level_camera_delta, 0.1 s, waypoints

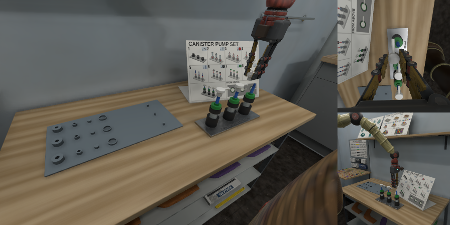R 342 196 582, 0 100 0, 49 0 -87, 29. Base. Camera 397, 3 57 82, 100 -6 0

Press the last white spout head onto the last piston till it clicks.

R508503500500500499491 B500500500
